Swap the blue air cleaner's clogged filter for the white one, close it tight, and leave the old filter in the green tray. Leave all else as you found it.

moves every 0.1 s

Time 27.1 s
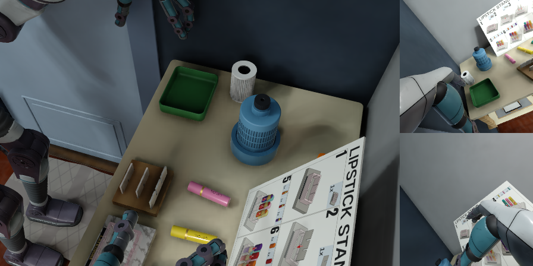C555 R489638306550516585585472455119t521487652i530630654m506630655e331620254 L473655432499600500402499522119t521513652i530370654m506370654e374677471

hold
B500499501
B500495505
B499489511
B499483516
B499478521
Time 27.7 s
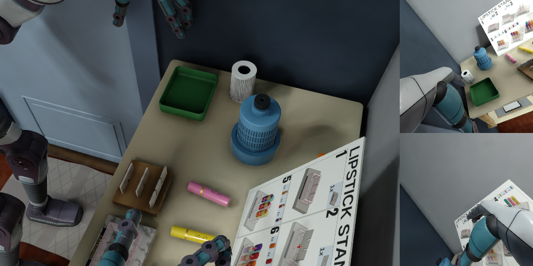C555 R491638307548516586586472458119t521487652i530630654m506630655e334620250 L472655432499600500402499519119t521513652i530370654m506370654e371677468

B499473525
B499469529
B499466532
B499464535
B499462537
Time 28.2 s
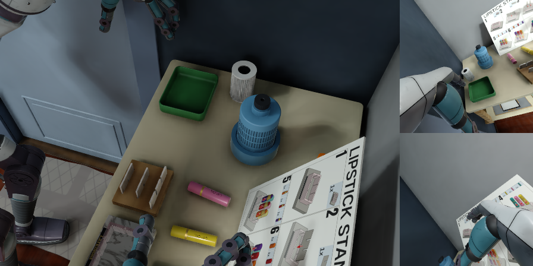C555 R497638306538516591590472467119t521487652i530630654m506630655e347620234 L465655429499600500400499509119t521513652i530370654m506370654e361677454

B499461537
B499461537
B499462536
B499464535
B499467532
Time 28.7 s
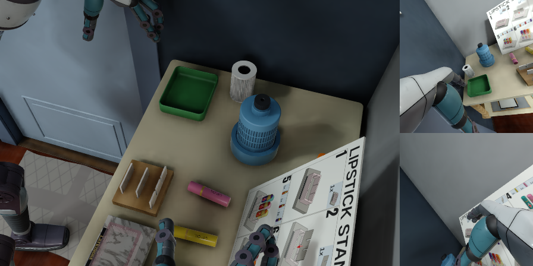C555 R505638307526516595594472479119t521487652i530630654m506630655e365620216 L457655425499600500400499496119t521513652i530370654m506370654e351677436

B499470529
B499474525
B499479521
B500484516
B500489510
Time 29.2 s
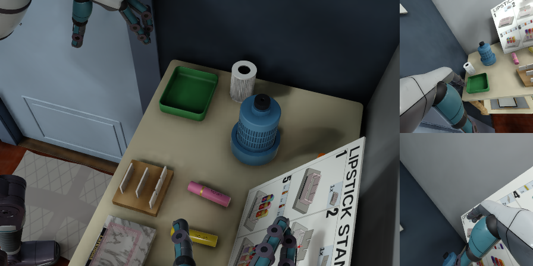C555 R510638308518516597595472487119t521487652i530630654m506630655e379620206 L452655421499600500401499487119t521513652i530370654m506370654e346677424

B500495505
hold
hold
hold
hold
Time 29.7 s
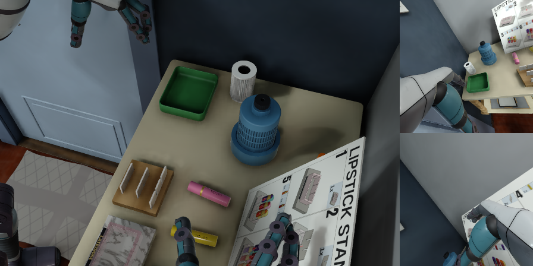C555 R511638309517516597595472488119t521487652i530630654m506630655e380620205 L452655422499600500401499486119t521513652i530370654m506370654e345677423

hold
hold
Li501500500
Li502500500m501500500
Li503500500m503500500
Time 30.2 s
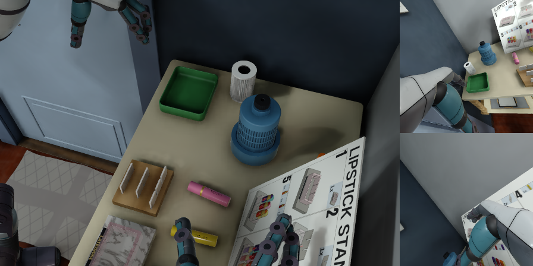C555 R511638309517516597595472488119t521487652i530630654m506630655e380620205 L452655421499600500401499486119t521514652i530371654m506370654e345677423

hold
hold
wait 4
Ri501500500
Ri502500500m501500500
Ri503500500m503500500
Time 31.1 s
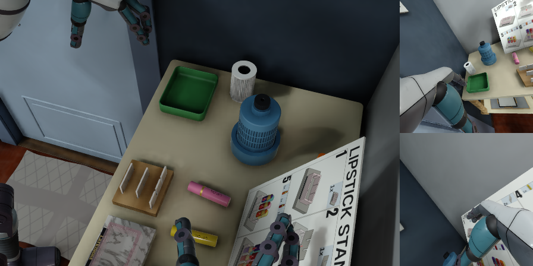C555 R511638309517516597595472488119t521486652i531629654m506630655e380620205 L452655421499600500401499486119t521514652i533371654m509370654e345677423

hold
Rm502500500
hold
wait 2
R499499511498502503500t500502501i501495501m500497500 L506501497497497498500t500498501i501504501m500503500e500499506
R497498523495505506500t500506501i501491501m500494500 L514502494495495496500t500499500i501503501m500501500e499499512
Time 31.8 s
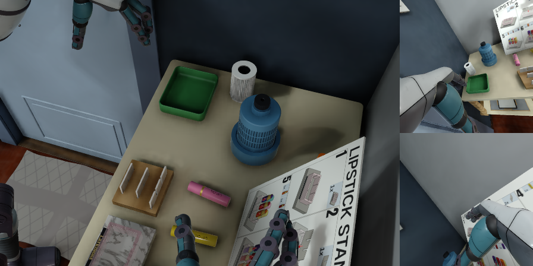C555 R511638312518518597596475487119t521487652i534626655m509628654e380620205 L453655420501600497401500484119t521513652i534373654m509372654e345677424

R492496533493507508500t500509501i500489500m500491500 L521503491492492494500t500491503i500506502m500504501e499498517
R488495537491508510500t500511501i500490500m500490500 L524503489490490493500t500498501i500501500m500501500e498497518
R482496536490509511500t500511501i500490500m500489500 L527504488488489492500t500496501i500501500e498497517
R480496533489508510500i500490500m500489500 L529504486487488491500t500491502i500503501m500504500e498497514
R484503535486503506500i500490500m500489500 L530506485487488490500t500501500i500499500m501500500e498498512
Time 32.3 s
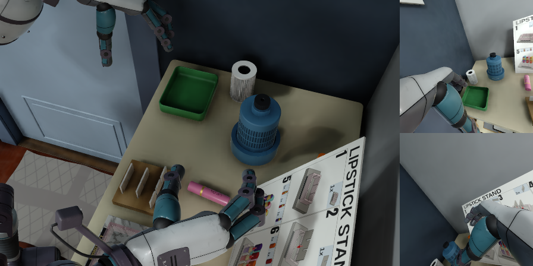C555 R504637329527537589596488476086t522503655i534608655m509611654e382621206 L467657414515597481407507465107t521504655i534377656m509375655e346676432

R492506538484497502500t500501498i500490500m500490500 L531505484487488490500m500501500e499498511
R497511539483492501500t500505499i500490500m500490500 L532506484487488490500i500498499e500498510
R498510537482490500500t500508500i500495500m500490500 L532505485487487490500e502498506
R498510534482490500500t500510500i500495500m500495500 L531506485487487490500e502501496
R499508531483491501500t500510500m500495500 L530505484487487490500e503502494
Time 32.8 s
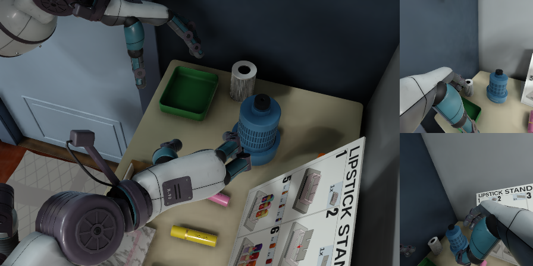C555 R501643347515562577598484493064t522512654i534596655m509598655e402616210 L484659405536587466418511443114t521509653i534375655m509375655e348675435

R506501527484496503500t500510500i500498500 L530505483487488490500e505501497
R513495525485501504500i500495499m500494499 L530505484487488490500e508499501
R517492524484504505500t500499500i500499500m500499500 L531507484487487490500e510500500
R518492524484506506500t500501500i500501500m500501500 L531506484487487490500e512500498
R520492524484508506500t500502500 L529506484487488491500e514499497
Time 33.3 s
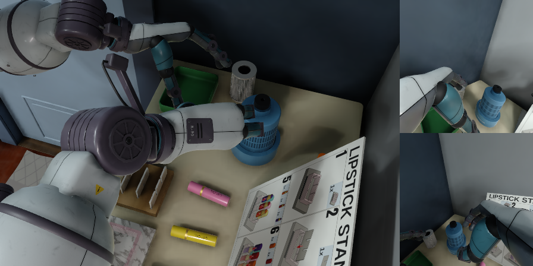C555 R508642359512581557599491492055t521519654i534594654m509595654e423617224 L501661397557571459435508425114t521509653i534375655m509375655e353675435

R521493523484508506500 L527504485488489491500e515499498
R522495523483508506500 L524505486490490492500e514499497
R522497523483509506500 L521505488491492493500e514499496
R522498524483509506500 L518502491492493494500e514498499
R521501524484509506500 L515503493494494496500e513498502
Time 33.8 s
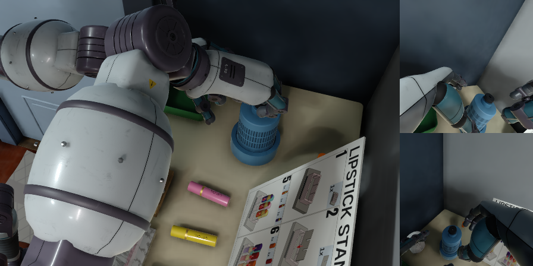C555 R519641369508595530598498479054t522521654i534595654m509595654e446616249 L512663390571557458448502414114t521509653i534375655m509375655e361675433

R521501522485508505500 L511502495496495497500e511497503
R519503520486508504500 L508502495497497497500e508498503
R517504517487507504500 Le504499502
R514505516488506504500 L501500499
R513503514490505503500 L501498500499500500500
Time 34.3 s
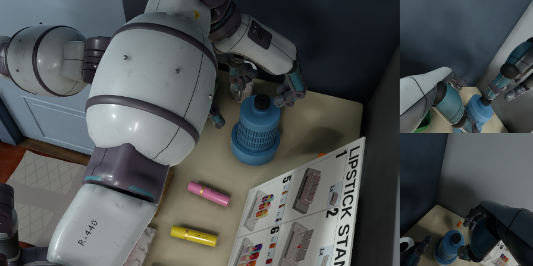C555 R527642377502600508595500467054t522521654i534595654m509595654e460612274 L515663389574553459452501413114t521509653i534375655m509375655e364674434

R510504511492504502500
R508504508494503501500
R506503506496502501500
hold
R501500501
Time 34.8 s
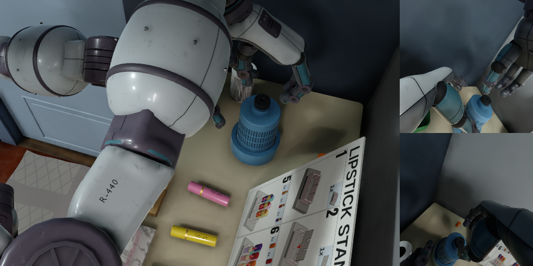C555 R531644381500600500593500464054t522521654i534595654m509595654e464609284 L515663389574553459452500412114t521509653i534375655m509375655e364674434

hold
hold
hold
R499509500t500502500i500499500m500499500 L507506496t500499500i500501500m500501500
R498517500t500505500i500495500m500495500 L515513490t500496500i500505500m500505500e515496502
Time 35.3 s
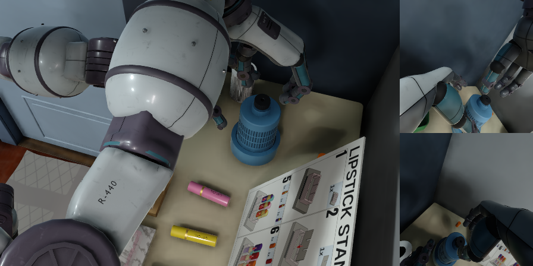C555 R530646381500600500593500464052t522522654i534594654m509595654e463610284 L517665388574553459452500413112t521508653i534376655m509375655e365674433

R498522499t500502499i500499500m500499500 L520518486t500496500e522494507
R499518499t500509499i500497500m500497500 L520517487t500496500i500504500m500505500e521494504
R498516500t500501500i500499500m500499500 L517516489t500496500i500503500m500504500e519495503
R498510500t500504500i500497500m500497500 L514512491t500493501i500503500e519493508
Rt501510498i499493499m500494498 L510509494t500501500i500500499m501501500e515494507
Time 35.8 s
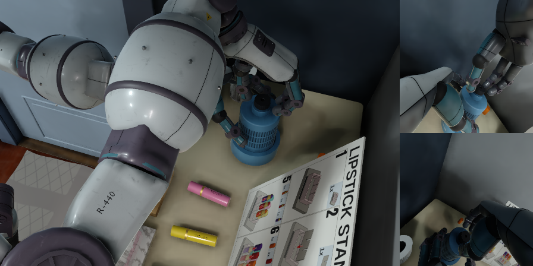C555 R529654380500600500593500464041t522528653i534590654m509590654e461614283 L526672381574553459452500412097t521500654i533383655m509382655e375671436

R500501500t500498500i500499500m500499500 L507506495t500498500i500501500m500502500e508497501
L503504497t500491501i500504501m500505500
Ri501503501m500503501 Lt500502500i500501501m500500499
L500500500t500503499i500499500m500498500
Ri500501500
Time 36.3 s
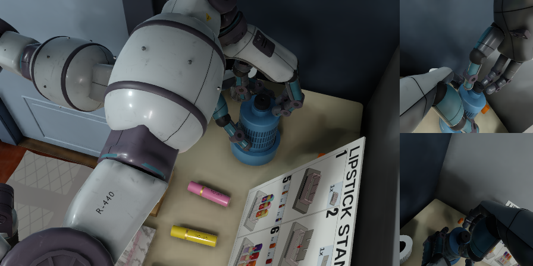C555 R530654380500600500593500464044t521526653i534590655m509590654e461614283 L527674380574553459452500413097t521500654i534383655m509383654e377670436

Rt500502500i500498500m500499500 Lt500502499m500503500
Rt500506500i500494500m500495500 Lt500498500i500503500m500507500
Rt500509500i500491500m500492500 Lt500494500i500507500m500510500
Rt500510500i500489500m500490500 Lt500491500i500509500m500510500
Rt500510500i500489500m500489500 Lt500490500i500510500m500505500
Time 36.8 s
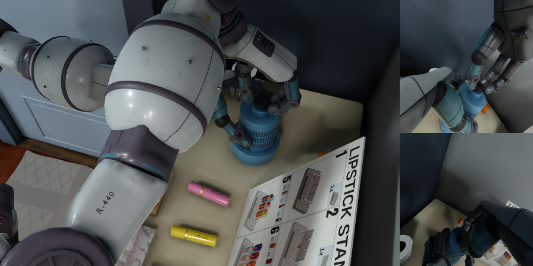C555 R529654380500600500593500464025t522534653i534579655m509580654e461614283 L527674381574553459452500413082t522494653i533391655m509393655e377670436

Rt500498500i500494500m500495500 Lt500489500i500510500m500499500
Ri499499499m500499500 Lt500499500i500498500m500502500
Rt501509498i499494498m500498499 Lt500495500i499500500m500505499
Rt501518496i498491497m500494497 Lt501486500i499505500m500509499
Rt502523494i498488496m499491496 Lt501482500i500508500m500511499
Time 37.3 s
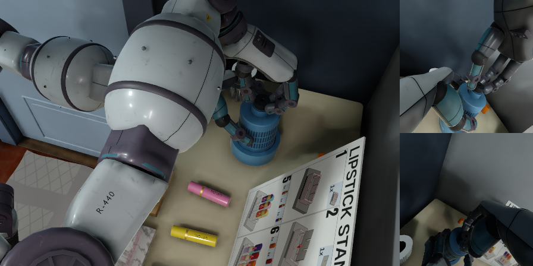C555 R529654380500600500593500464020t522536653i534577655m509577654e461614283 L527674380574553459451500413074t522488654i533394655m509393654e377670436

Ri498488496 Lt501483499
Ri498487496m500491497 Lt501480498i500511499m500514498
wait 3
R500500500500487500500 L500501499
R500500500500473500500
R500500500500460500500e496488460 L500501499
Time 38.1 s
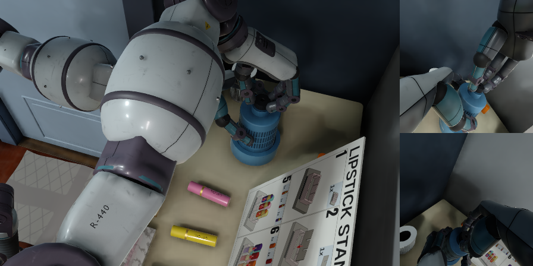C555 R530654380500600499599500487020t521536653i534576655m509576654e461613278 L527674381574553459451500413073t522488654i534395654m509394654e377670436

R500500500501452500500
R500500500501448500500
R500500500502449501500e495482465
R500500500502453501500e501473473
R500499501502456501500e509457480
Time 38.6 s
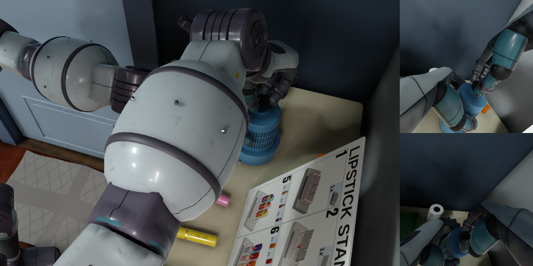C555 R529654381500600498575501567020t521536653i534576655m509576654e459603261 L527674380574553459451500413073t522488654i534395654m509395654e377670436

R500500501502459501500e514448488
R500499500502462501500e514454497
R501499500502465501500
R501500500501466501500
R500500501501465501500e506507519
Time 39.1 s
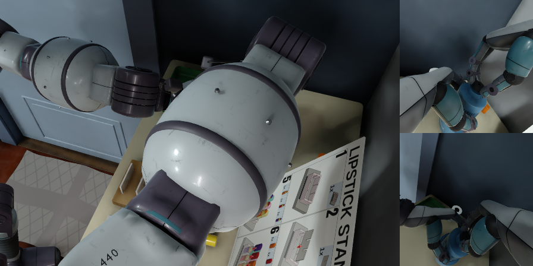C555 R529654381501600500519500598020t521536653i534576655m509576654e465588260 L527674380574553459452500413073t523488654i534395654m509395654e377670436

R500500501500463501500e509501526
R500500501500460501500
R500500501500455501500e513502544
R499501501500450501500
R499500502499447500500
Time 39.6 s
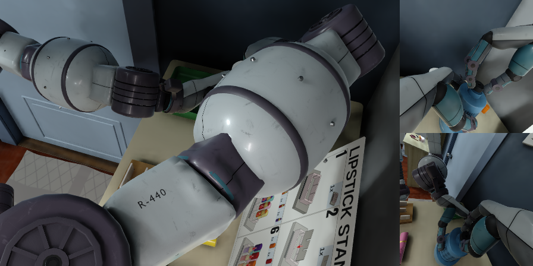C555 R529654380501600501445500583020t521536653i534576655m509576654e470589278 L527674380574553459452500412073t523488654i534395654m509395654e377670436

R499500502499446500500e513490570 Lt499479498i499509500
R499500502498446501500
R499500502498448501500
R498500502498456500500e503487555
R498500502498467500500
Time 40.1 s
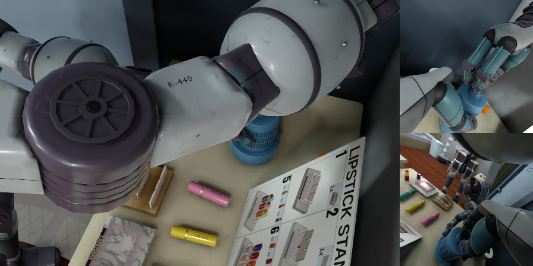C555 R529653381500600502401500513020t521535653i534576655m509576654e474584309 L527674380574553459452500412073t522488654i534395655m509395654e377670436

R499500501498481500500t503522493
hold
hold
Rt502521494i498489497m499493497
Rt501510498i499495499m500497499
R499500501500501500500t500499500i500500499m501500500
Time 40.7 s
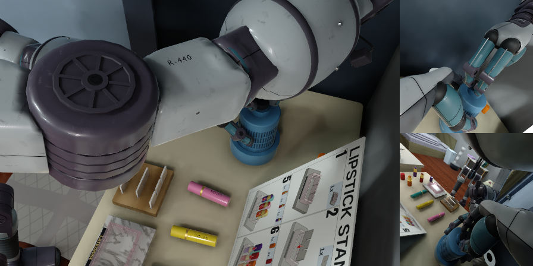C555 R529653381500600500400500503020t522535653i534576655m509576654e474583315 L527674381574553459452500412073t522488654i534395655m509395654e377670436

Ri500501500m500501500
R499501500500503500500i500501500m500501500
R500500500500513500500t500501500i500501500m500501500
R500500500500525500500t500500499i500501500m500502500
R501501499500538500500t500496500i500506500m500506500e500508457
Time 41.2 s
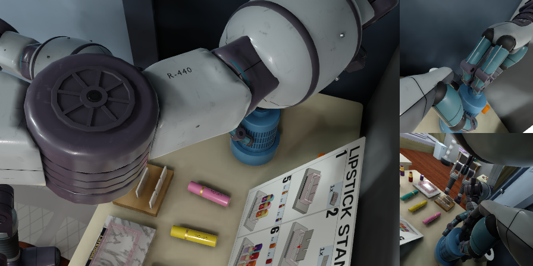C555 R529653381500600500401500515025t522532654i534577655m509577654e474584309 L527674381574553459452500413073t522488654i534395655m509395654e377670436

R501501499500548500500t500494500i500508500m500508500
R501500498501554500500t500495500e493511431
R501499498502555500500t500499500
R501499498503554500500t500503500e486506432
R500500499503552500500e487495438
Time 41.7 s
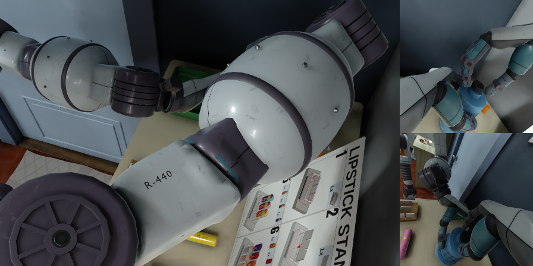C555 R529654381500600498455502589037t521528653i534586655m509585654e470588279 L527674380574553459451500413073t522488654i534395655m509395654e377670436

R501498500502547499500e492474448
R500499500502541499500e497456461
R500499500502537499500e501443475
R500500499502532500500e502441488
R500500499502526500500e502447498
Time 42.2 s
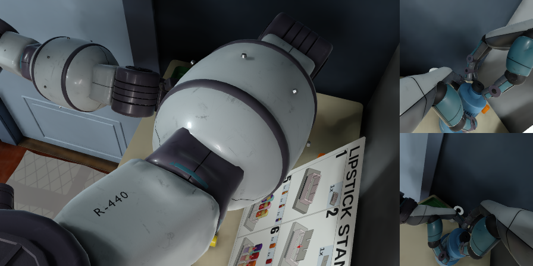C555 R529654381500600499525501597035t521530653i534586655m509585654e470566264 L527674381574553459452500413073t522488653i534395655m509395654e377670436

R500500499501523499500
R499500499501522499500e502460508
R499500499500522500500
R499499500500523500500
R500500500500523500500
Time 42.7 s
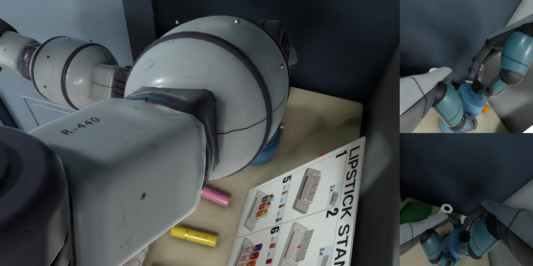C555 R529654380499600500558501582035t521530653i534586655m509585654e470549267 L527674380574553459452500413073t522488653i534395655m509395654e377670436

R500501500500523500500e501504501
R501500500500524500500
R500500500499530499500 Lt498480498
R500500500499538499500e505513513
R500500501499546500500
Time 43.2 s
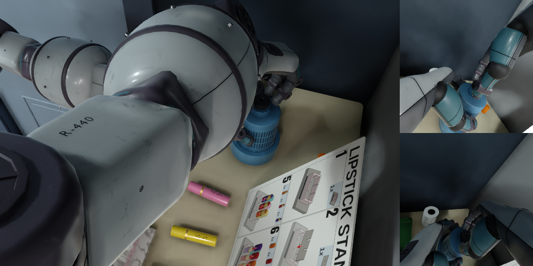C555 R529654380499600500592500540035t521530653i534586655m509585654e471553268 L527674380574553459452500413073t522488653i534395655m509395654e377670436

R500500502499551500500e510510536
R500501502499553500500
R500501502498554499500e510511551
R499502501498555500500
R500500501497555501500e506516554
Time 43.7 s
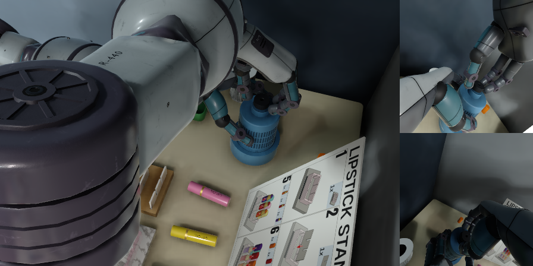C555 R529653381501600502587501450035t521530653i534586655m509585654e476560288 L527674380574553459452500412073t522488653i534395655m509395654e377670436

R499502501498551501500
R499501501498542501500
R499502500498529501500e500512529
R500500500498515501500
hold
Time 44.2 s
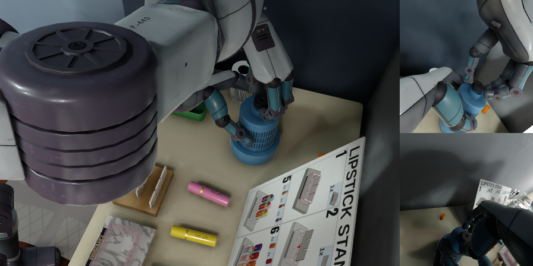C555 R529654381501600501541500409035t521530653i534586655m509585654e477567305 L527674380574553459452500412073t522488653i534395655m509395654e377670436

hold
hold
Rt500503500i499496500m500498500
R500500500500499501500t500507500i499493500m500494500
R500500500500498500500t500510500i500490500m500491500
R500500500500498500500t500507500i500494500m500494500
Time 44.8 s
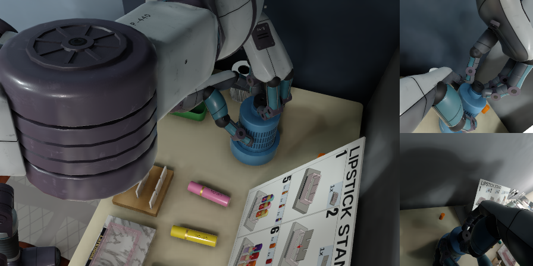C555 R529654381500600500541500409023t521536654i534579655m509580655e477567305 L527674380574553459452500413073t522488653i534395655m509395654e377670436

Rt500500499i500498500m499500500
R500501500500497500500t500505498i499497499m499498499
R500501500500488500500t501511497i499494498m499495498
R500500500500477500500t501514496i499492497m500494497
R500500500500463500500e500483469
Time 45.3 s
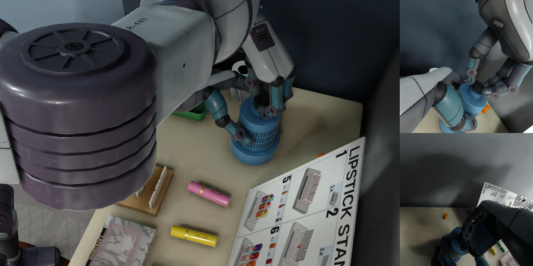C555 R529654381500600499556500417021t522537653i534578655m509579654e477565301 L527674380574553459452500413073t522488653i534395655m509395654e377670436

R500500499501452500500t501514497i499492498m500494498
R500499499501447500500e495480451
R500499499501446500500
R500500499501446500500e490485449
R500500499502446501500
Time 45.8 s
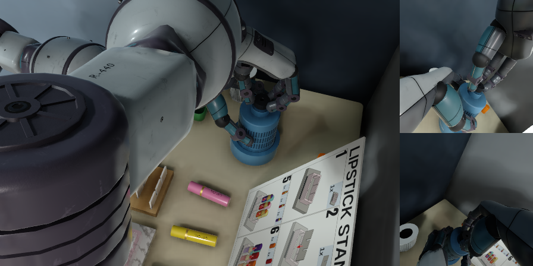C555 R529654381500600498600500493020t521537653i534577655m509579654e474556279 L527674380574553459451500413073t521488653i534395655m509395654e377670436

R500500499502449501500e489489459
R501500499502453500500
R501500499502460500500e494480484
R501500500502469501500 Lt500479498
R501499500502476501500e499480501
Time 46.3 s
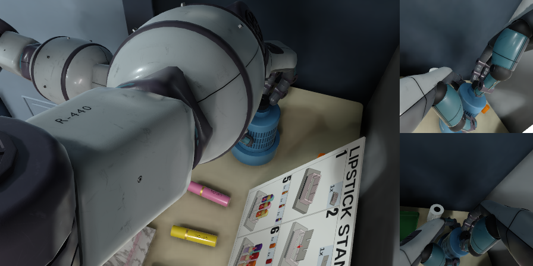C555 R529654380501600499577500564020t521538653i534578655m509579654e471548268 L527674380574553459451500413073t521488653i534395655m509395654e377670436

R501500500501478501500
R501500500501479501500
R502499500501479501500e500507497
R502500500501479500500e499528487
R502500500500479500500e497543483
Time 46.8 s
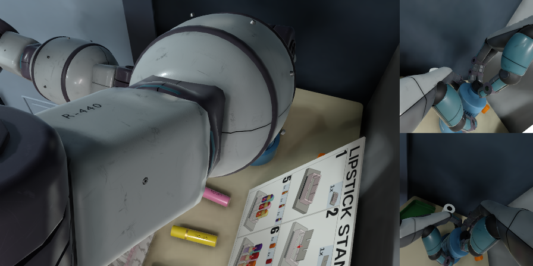C555 R529654380500600500547500588020t521537654i534577655m509578654e471548267 L527674380574553459451500413073t522488653i534395655m509395654e377670436

R502500500500480500500e497546486
R501500500501480501500
R501500500501476501500
R501500500500471500500
R501500500500467500500e503528518
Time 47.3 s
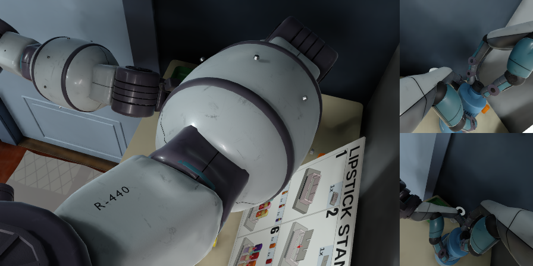C555 R529654380501600500508500600020t522537654i534577655m509578654e470568264 L527674380574553459452500413073t522488653i534395655m509395654e377671436

R502500500500462501500
R502500501499456501500e509520543
R501501501499451501500
R501501501499447500500e512507565
R501501501499446501500
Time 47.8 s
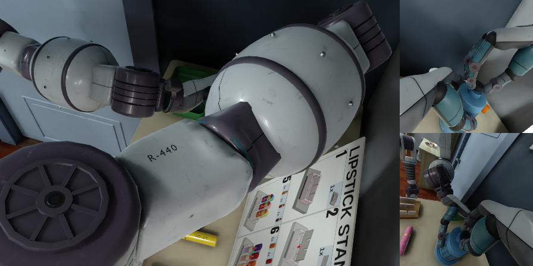C555 R529654380501600502435499576020t522537654i534578655m509578654e474577285 L527674380574553459452500412073t522488653i534395655m509395654e377670436

R501500502498445500500e507497576
R500501502497449500500
R500500502497458500500 L500501500
R499500501497470500500
R499500500497484500500
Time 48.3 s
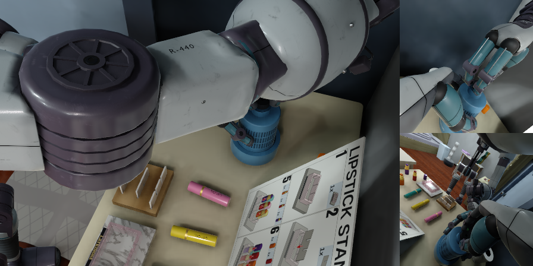C555 R530653381500600502400500507020t522537654i534578655m509578654e475577313 L527674381574553459452500412073t522488653i534395655m509395654e377670436

R500500500498495500500
hold
hold
Rt500509498i499495499m500497499
R499501500499501500500t500501500i500499500m500499500
R499501500499502500500t500499500i500501500m500501500e500497501
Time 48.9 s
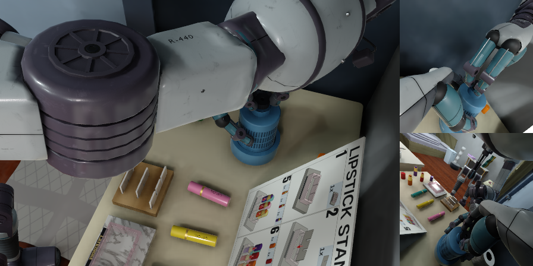C555 R530653381500600501400500503021t522537654i534578655m509578654e475577315 L527674381574553459452500412073t522488653i534395655m509395654e377670436

R500501500499504500500e500497499
R500500500499513500500t500500499i500501500m500501500e501500489
R500502499500524500500t500499500i500501500m500501500
R500500498500538500500t500496500i500504500m500504500e501504454
R500500497500548500500t500494500i499508499m500507500
